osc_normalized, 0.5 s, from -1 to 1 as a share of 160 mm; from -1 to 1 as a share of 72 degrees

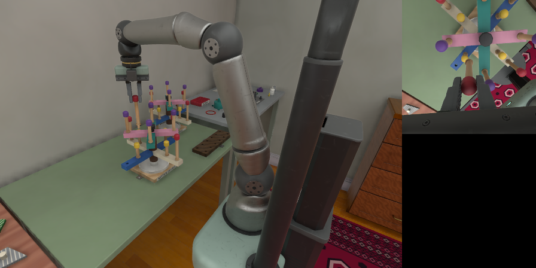R 525 12 356, -1 0 -100, -71 -71 0, 21. Base. Camera -98 526 618, 48 -75 -46, -83 -55 4

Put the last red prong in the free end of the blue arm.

[0.011, 0.422, -0.531, 0.007, 0.008, 0.006, 1.00, 0.000, 0.000, 0.000]
